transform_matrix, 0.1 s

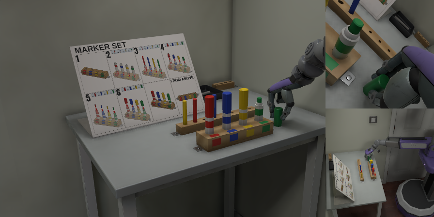R 685 -213 37, 0 0 -100, 98 17 0, 17, tips 15 31 121, 25 62 123, 6 63 123, -9 29 71, -16 30 61. Base. Camera -82 510 425, 87 -37 -33, -41 -91 -5
matrix: -0.175 0.985 0.000 0.685 0.985 0.175 0.002 -0.213 0.002 0.000 -1.000 0.037; gripper: 0.017; thumb: 0.015 0.031 0.121; index: 0.025 0.062 0.123; middle: 0.006 0.063 0.123; ring: -0.009 0.029 0.071; little: -0.016 0.030 0.061
base: 0.000 0.000 0.000

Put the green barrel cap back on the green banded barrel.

matrix: -0.175 0.985 0.000 0.685 0.985 0.175 0.002 -0.213 0.002 0.000 -1.000 0.038; gripper: 0.002; thumb: 0.018 0.056 0.110; index: 0.022 0.049 0.119; middle: 0.005 0.050 0.117; ring: -0.009 0.028 0.067; little: -0.016 0.030 0.060
